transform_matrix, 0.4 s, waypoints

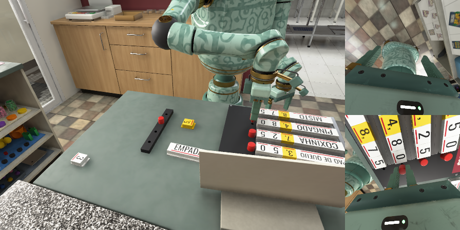R 494 -264 913, 0 -1 -100, 71 -71 1, 18. L 345 44 734, 0 0 -100, 0 -100 0, 110. Base. Camera 880 -706 1312, -75 31 -58, 42 91 -6
right matrix: 0.705 0.709 0.003 0.494 0.709 -0.705 -0.009 -0.264 -0.005 0.009 -1.000 0.913; gripper: 0.018
left matrix: 1.000 0.000 -0.001 0.345 0.000 -1.000 0.000 0.044 -0.001 0.000 -1.000 0.734; gripper: 0.110
base: 0.000 0.000 0.000

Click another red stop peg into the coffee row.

right matrix: 0.699 0.715 0.002 0.493 0.715 -0.699 -0.009 -0.263 -0.005 0.008 -1.000 0.909; gripper: 0.000
